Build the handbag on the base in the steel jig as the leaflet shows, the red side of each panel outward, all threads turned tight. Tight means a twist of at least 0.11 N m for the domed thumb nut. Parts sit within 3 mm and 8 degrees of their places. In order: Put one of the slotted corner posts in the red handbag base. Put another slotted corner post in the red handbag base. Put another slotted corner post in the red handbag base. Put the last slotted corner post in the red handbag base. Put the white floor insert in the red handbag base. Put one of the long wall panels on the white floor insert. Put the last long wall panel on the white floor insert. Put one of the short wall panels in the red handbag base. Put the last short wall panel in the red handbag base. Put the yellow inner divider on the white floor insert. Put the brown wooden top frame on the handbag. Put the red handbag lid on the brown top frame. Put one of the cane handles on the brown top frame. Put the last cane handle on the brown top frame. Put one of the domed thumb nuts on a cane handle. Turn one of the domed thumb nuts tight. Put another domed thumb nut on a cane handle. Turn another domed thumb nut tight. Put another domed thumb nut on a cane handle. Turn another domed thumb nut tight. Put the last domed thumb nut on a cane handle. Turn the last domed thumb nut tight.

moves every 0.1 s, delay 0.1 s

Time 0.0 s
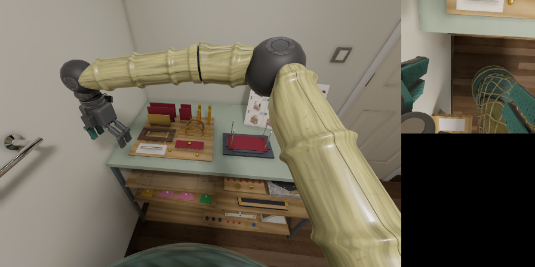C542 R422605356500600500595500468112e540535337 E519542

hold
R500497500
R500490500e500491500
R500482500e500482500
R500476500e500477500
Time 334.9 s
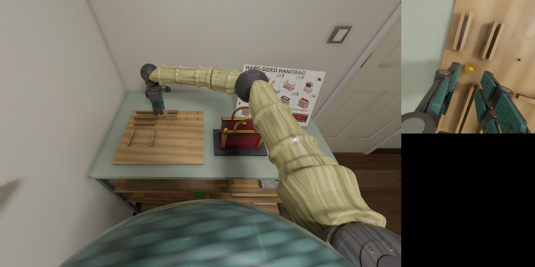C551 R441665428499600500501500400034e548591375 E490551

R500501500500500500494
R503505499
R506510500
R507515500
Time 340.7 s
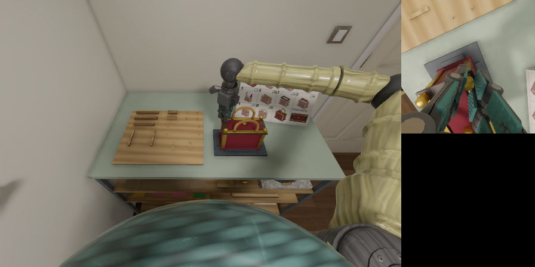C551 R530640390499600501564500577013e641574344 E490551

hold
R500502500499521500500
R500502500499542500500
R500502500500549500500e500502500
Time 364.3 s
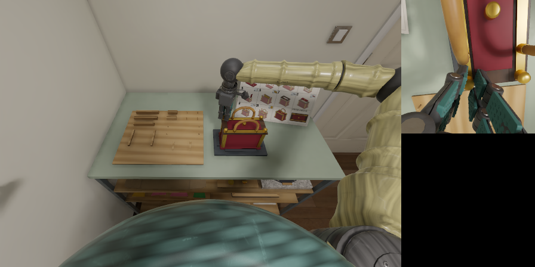C551 R530641390499600500452500412013e641569344 E490551

R500500499499551500500
R500500499499550500500e500501500
R499500499499550500500
R499500499500551500500
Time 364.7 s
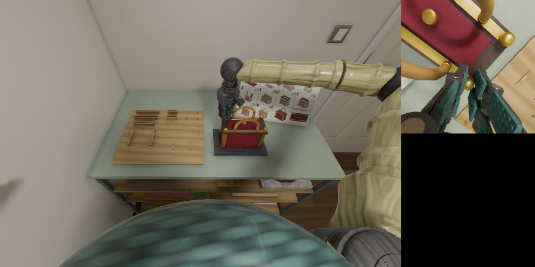C551 R530640390499600500405499470013e641569344 E490551

R499500499500551500500e500500500
R499500500499551500500
R500500500499551500500
R500500499500551500500e500502500
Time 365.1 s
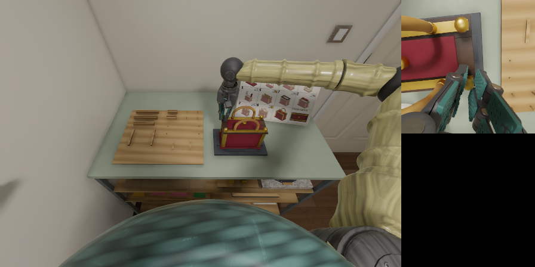C551 R530640390499600500411499546013e641569344 E490551

R500500499500550500500
R499500500499550500500
R499500500499551500500
R499500499500544500510e501500499
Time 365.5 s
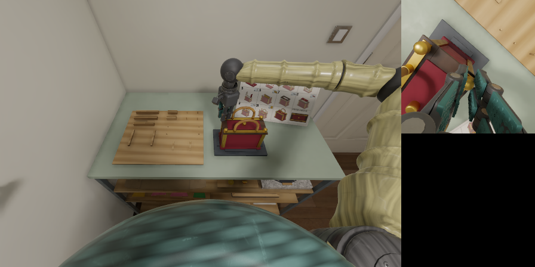C551 R530641390499600500469499595013e640569344 E490551

R500500499500525500505
R500499500
hold
hold
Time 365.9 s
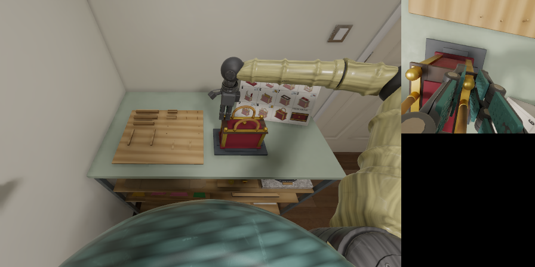C551 R530640390498600500510500599018e641568344 E490551

hold
hold
R498494500500501500500
R497489500500498500500
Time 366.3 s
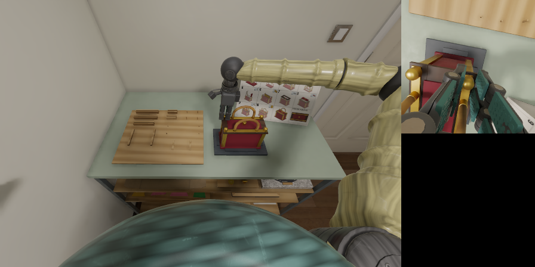C551 R530639390498600500510500600018e641568344 E490551

R497492499500480500500
R498497499500460500500e499501501
R499500500501451500500
R500500500501450500500e500502500
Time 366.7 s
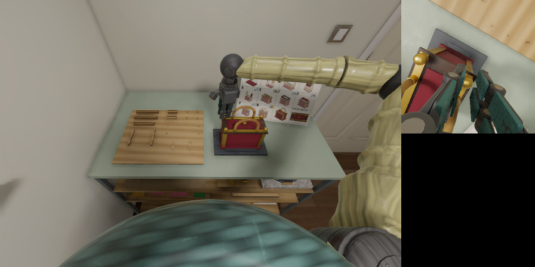C551 R529637390498600500470499595018e640567344 E490551

R500499500500449500500
R500499500500449500500e500502500
R499500500501449500500
R499500499501449500500e500502500
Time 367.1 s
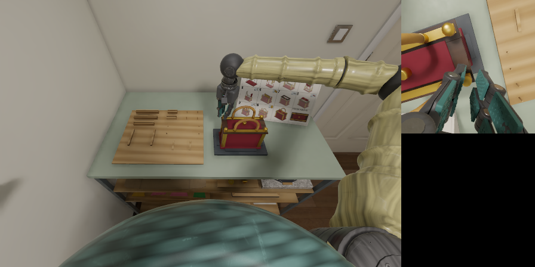C551 R529637390499600500412499547018e640567344 E490551

R500500499500449500500
R500500500500449500500
R499499500501449500500e501503500
R499499500501450500500
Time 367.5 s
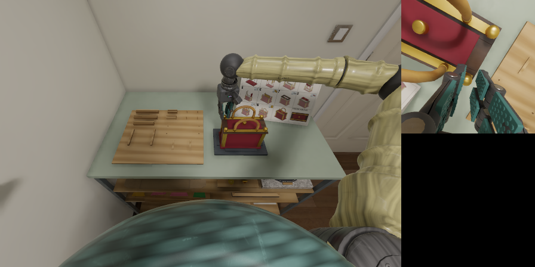C551 R529637390499600500404499471018e640567344 E490551

R500501499500450500500
R500500500500449500500e500503500
R499499500501449500500
R499500500501449500500
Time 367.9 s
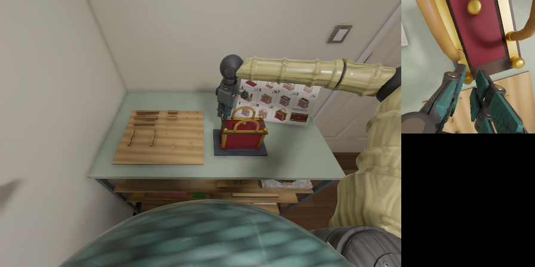C551 R529637390499600500452500412018e640569344 E490551

R500499500500449500500e500502500
R499499500500450500500
R500500499500449500500
R500500499501449500500
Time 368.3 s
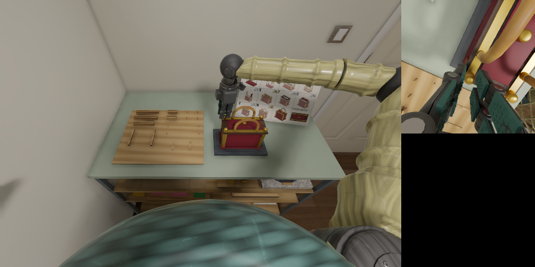C551 R529637390498600500527501404018e640569344 E490551

R499500500501450500500e500502500
R499499500500450500500
R500500500500449499500e501503500
R500500500501449500500
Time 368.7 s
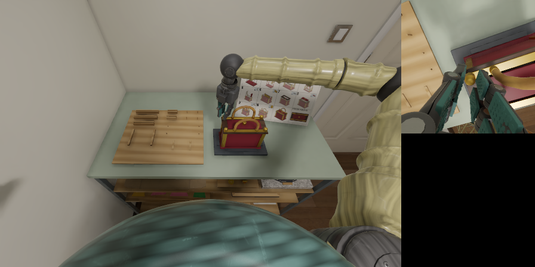C551 R529637390498600500586502450018e641569344 E490551

R499500499500449500500
R499499499500449500500e500500500
R499500500501449500500
R500500500501449500500e500502500
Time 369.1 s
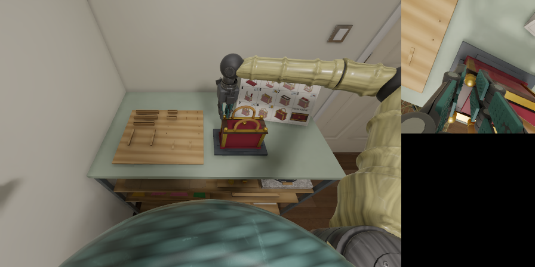C551 R529637390498600500597502526018e641569344 E490551

R500499500500450500500
R500501499500454500500
R501507499501471500500e501504499
R502510500501489500500e503507498
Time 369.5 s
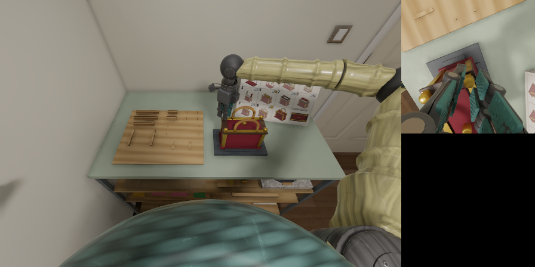C551 R529638390498600500557501582018e641570344 E490551

R502508500500499500500
R500503500500507499481
R499499500500526499500
R499499499500543500500e500501500
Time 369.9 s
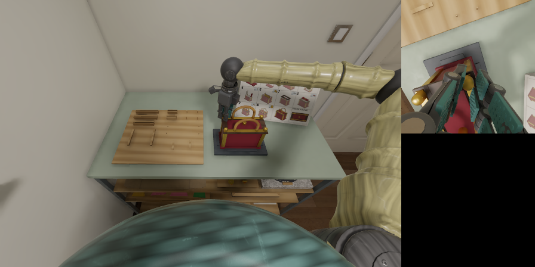C551 R530640390499600500561500579014e641571344 E490551

R499499499500550501500
R499499499500551500500
R499499499499550500500e500499500
R499499500499550500500
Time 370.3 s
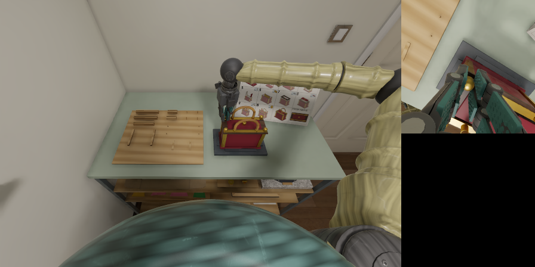C551 R530640390499600501599501516013e641571344 E490551

R500499500499551500500e500501500
R500499499500551500500
R499499499500550500500e502500499
R499499500500550500500
